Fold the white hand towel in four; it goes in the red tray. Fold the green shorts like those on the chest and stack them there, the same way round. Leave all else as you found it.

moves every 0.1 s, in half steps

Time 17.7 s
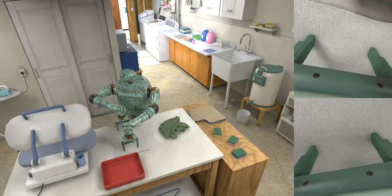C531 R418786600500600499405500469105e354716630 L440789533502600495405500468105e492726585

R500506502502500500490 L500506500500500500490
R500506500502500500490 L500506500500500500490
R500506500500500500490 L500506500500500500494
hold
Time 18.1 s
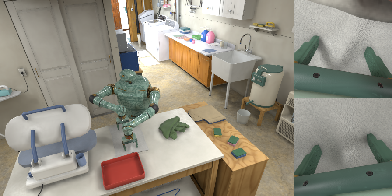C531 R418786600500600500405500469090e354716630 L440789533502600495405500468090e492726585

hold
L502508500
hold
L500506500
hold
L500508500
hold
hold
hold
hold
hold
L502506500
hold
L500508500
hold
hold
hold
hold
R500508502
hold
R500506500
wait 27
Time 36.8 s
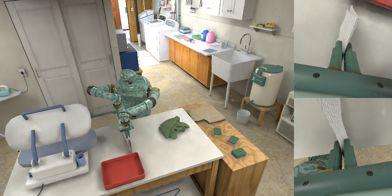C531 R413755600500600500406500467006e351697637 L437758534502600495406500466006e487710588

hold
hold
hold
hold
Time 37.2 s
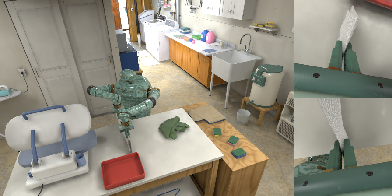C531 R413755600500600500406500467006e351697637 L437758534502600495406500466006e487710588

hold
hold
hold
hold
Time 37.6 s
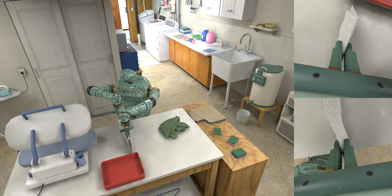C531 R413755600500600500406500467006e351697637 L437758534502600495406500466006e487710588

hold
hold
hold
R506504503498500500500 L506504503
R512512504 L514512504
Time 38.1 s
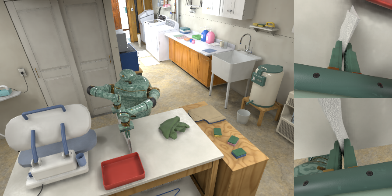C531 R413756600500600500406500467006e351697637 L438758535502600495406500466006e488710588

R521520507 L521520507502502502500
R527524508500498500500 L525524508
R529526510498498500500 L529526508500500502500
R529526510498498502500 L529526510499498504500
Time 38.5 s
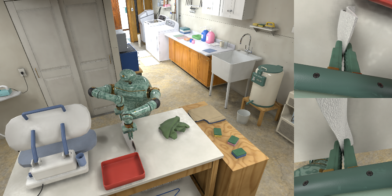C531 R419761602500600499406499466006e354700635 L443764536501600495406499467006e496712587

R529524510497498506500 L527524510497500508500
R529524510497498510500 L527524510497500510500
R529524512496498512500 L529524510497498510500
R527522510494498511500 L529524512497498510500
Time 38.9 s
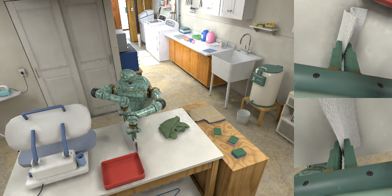C531 R425767604492600497407492465006e361701632 L449769538494600492406492466006e508716587

R527522510495500509500 L529522510496500512500
R529522510497500510500 L529522510496500512500
R531522510497500510500 L529522510497500510500
R531522510497500510500 L529522510499500510500e547514513
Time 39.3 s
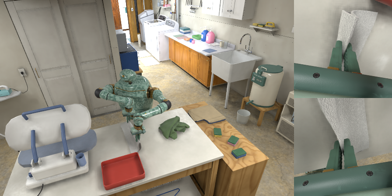C531 R431772605485599494408484465006e371701629 L455774540487599489407484466006e519720589

R529520510495500509500 L531522510499500510500e546512515
R529520510495500509500 L531522510497500510500
R531520510497500510500 L531520510496500512500
R531520510497500510500 L531520510496502512500
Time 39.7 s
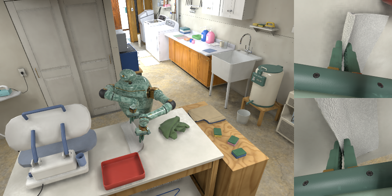C531 R437777607478597492409476466006e381702628 L462779542479597487409476467006e530723593

R531520510497498510500 L531520510497502510500
R531520510495498509500 L529520512497500510500
R531520512495500507500 L529520512497500510500
R529520512497500508500 L529520510497500510500
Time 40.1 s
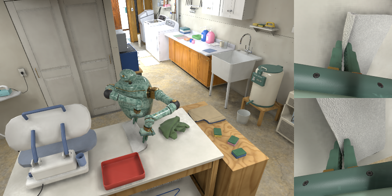C531 R444781609472595488411469467006e391704628 L468783544472595485410469468006e539727597

R523516509497500508500e535522499 L523518507497500508500
R517510507497500506500e521522497 L515512506
R509506505 L507506505500500502500
hold
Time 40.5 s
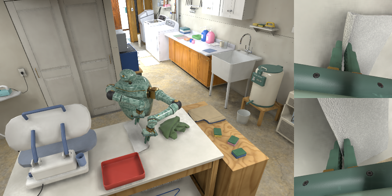C531 R447784610468594487412466467006e397708628 L471786545469594484411466469006e543729600

hold
hold
R500496502500500500540 L502494502500500500540
R500490500500500500540 L504490501500500500540
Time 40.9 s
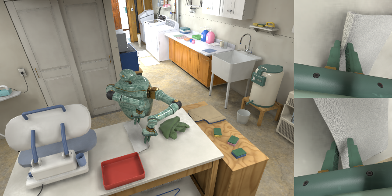C531 R447783611468594487412466467033e397708628 L471785545469594484411466469027e544729600

R500484500500500500540 L508486503500500500540
R500482502500500500534 L510482503500500500537
R502476502 L510476503
R502470500 L512470504
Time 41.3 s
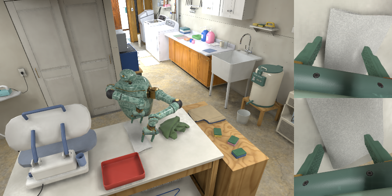C531 R447779611468594487412466467080e397705629 L473781545469594484411466469079e545728602

R502462500 L513460506
R500456500 L513456506
R498454500 L510452503
R496456499 L506456503
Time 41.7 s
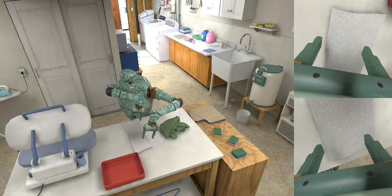C531 R447770610469594487412466467080e396700631 L476772546469594484412466469079e547725603

R496472501 L502472502
hold
R500498500 L500498500
hold
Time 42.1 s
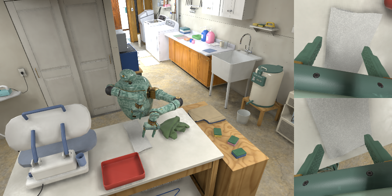C531 R447767610468594487412466467080e395698631 L476770546469594484411466469079e547724603

hold
hold
R490494503500504498500 L495498505498508498531
R475488503501506496500 L491498509499516496500
R459480504503510494500 L486500514499524492500
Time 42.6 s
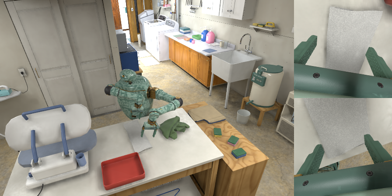C531 R446767611469594488411467468080e392697631 L476770546470594485410466472097e546724603

R447476507503512492500 L481500518499530490500
R440476510503514490500e423494499 L481500518497534490500
R440476512503514490500e423496503 L479500519497534490500
R439476514503514492500e426492510 L481500521497534490500
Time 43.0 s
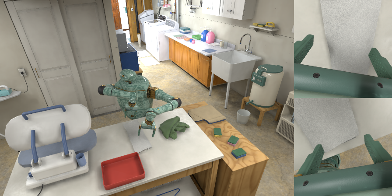C531 R433761612475597493406474477080e377695632 L471770550474596490404474497110e543723600

R437478515503514492500e425494514 L481500521497534492500
R437478519503514492500e425496518 L481498521497534492500
R435480519503516492500 L481500521497534492500
R431482518503516492500 L479498521495534491500
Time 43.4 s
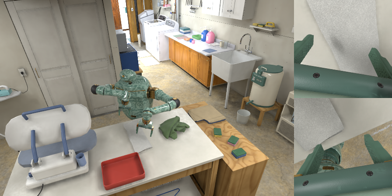C531 R419757616481598497403480486080e360694636 L467770555479598494404480522110e539723598

R430484520501516492500 L479498523497534492500
R430488524501516494500 L478498525497536492500
R428490526501516494500 L478500525497536493500
R425490528501516494500 L478504527497534495500
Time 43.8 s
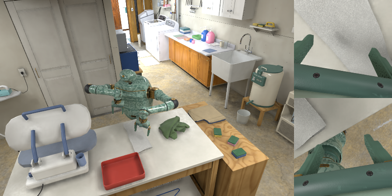C531 R404754620486599499401486498080e343695644 L462770560483599497413486547110e535722596

R423492529501516492500 L480506527495534495500e487494494
R423492531501518494500 L480508527495534495500e489496494
R424494534501518494500 L478512525495534495500
R424494536501516494500 L480516525495534495500
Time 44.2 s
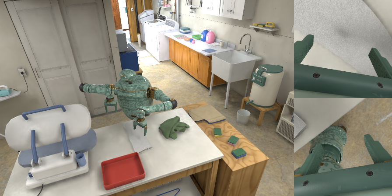C531 R387753627492600500401492510080e326698657 L458772565486599497427492568110e533722594

R424494538501516494500 L480516527494534497500
R426494540501516496500 L480518527494534497500
R426496540499516496500 L480520527494534497500
R424496540499516496500 L480520525494534497500
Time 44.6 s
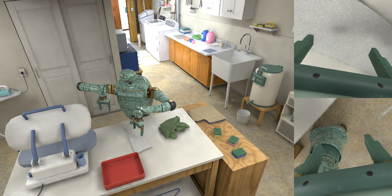C531 R371752635497600500402497522080e313703676 L453776571487599496447497584110e530725593

R428496540501516496500 L480520525494532499500
R441498534500514498500 L485516522494526499500
R458500524500510500500 L492512517496518499500
R478498513
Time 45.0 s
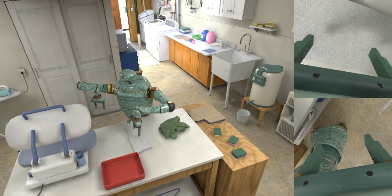C531 R359752642500600500405500531080e307709692 L450780575487599494464501593110e528727592

hold
L500500500
hold
hold
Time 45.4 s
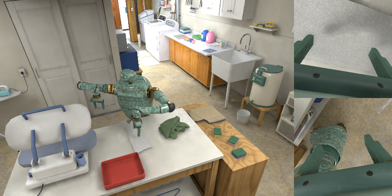C531 R358752642500600500405500532080e307709693 L450780576487599495465501594110e528728591

hold
L500504500500502500500
L498510500
L498518500
L498522502502500498500
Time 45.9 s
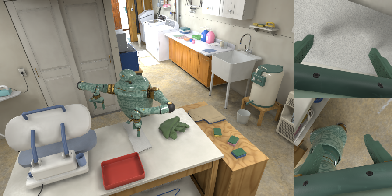C531 R358752642500600500405500532080e307709693 L449782575487599495466501594110e528729591

L498520502
L496516499
hold
hold
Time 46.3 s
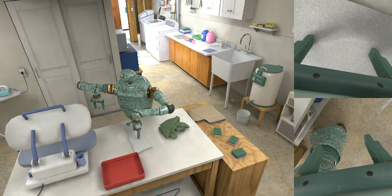C531 R358752642500600500405500532080e307709693 L449786575488599496466500594110e527731591

L502498502
hold
hold
L500502500
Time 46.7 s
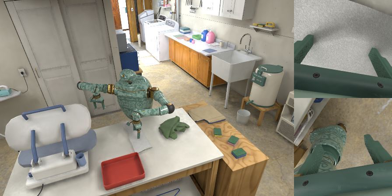C531 R358752642500600500405500532080e307709693 L449786575488599496466500594110e527731591

L500504500
L500506502
L500506502
L500506500
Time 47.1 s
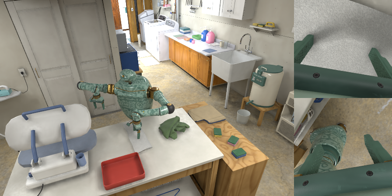C531 R358752642500600500405500532080e307709693 L449787575488599496465500594110e527731591

L500506500
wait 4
L500506500
hold
hold
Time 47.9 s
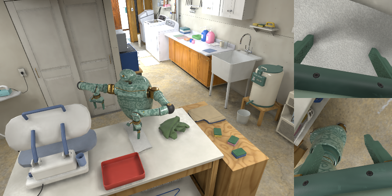C531 R358752643500600500405500532080e307709693 L449787575488599496465500594110e527732591

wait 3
L500504500500500500497
hold
L500506500500500500497
hold
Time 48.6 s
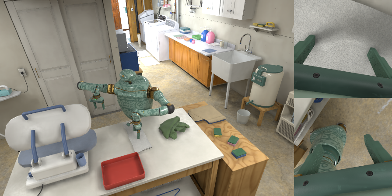C531 R358752643500600500405500532080e307709692 L449787575488599496465500594104e527732591

L500506502500500500497
hold
L500504500500500500497
hold
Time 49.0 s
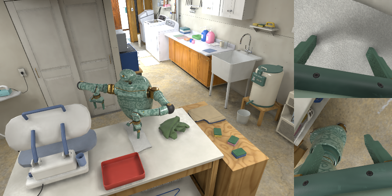C531 R358752643500600500405500532080e307709692 L449787575488599496465500594099e526732591

L500506500500500500497
hold
L500506500500500500497
hold
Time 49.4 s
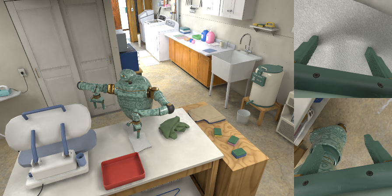C531 R358752643500600500405500532080e307709693 L449787575488599496466500594093e526732591

L500506500500500500497
hold
L502504500500500500497
hold
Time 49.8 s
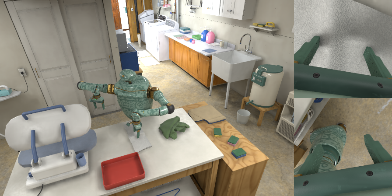C531 R358752643500600500405500532080e307709693 L449787575488599496466500594088e526732591

L500506500500500500497
hold
L502506500500500500497
hold
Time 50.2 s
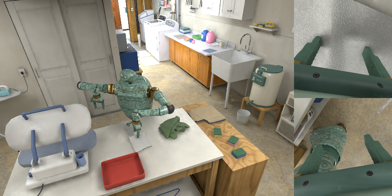C531 R358752643500600500405500532080e307709693 L448787575488599496466500594082e526732591

L502506500500500500497
hold
L500506500500500500497
hold
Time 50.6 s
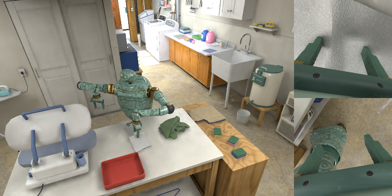C531 R358752643500600500405500532080e307709693 L448787575488599496466500594077e526732591

L502506500500500500497
hold
L502506500500498500497
hold
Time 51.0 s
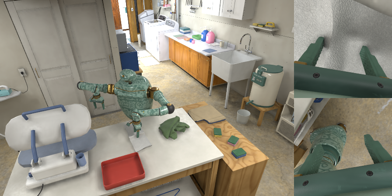C531 R358752643500600500405500532080e307709693 L449787575488599496465500594072e527732591

L500506500500500500497
hold
L502504500500500498497
hold
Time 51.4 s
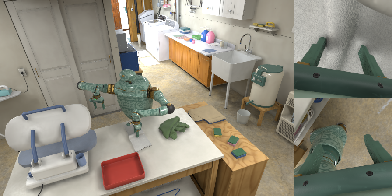C531 R358752643500600500405500532080e307709693 L449787575488599496465500594066e526732591

L500506500500500500497
hold
L502506500500500500497
hold
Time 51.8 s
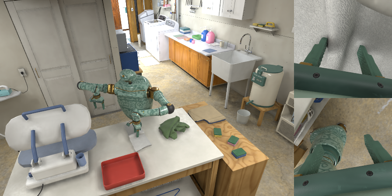C531 R358752643500600500405500532080e307709693 L448787575488599496465500594061e526732591

L502506500500500500497
hold
L502506500500500500497
hold
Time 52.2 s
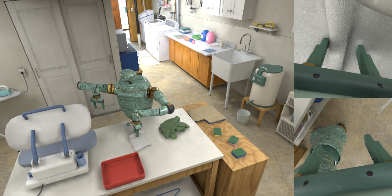C531 R358752643500600500405500532080e307709693 L448787575488599496465500594055e527732591

L500506500500500500497
hold
L502506500500500500497
hold
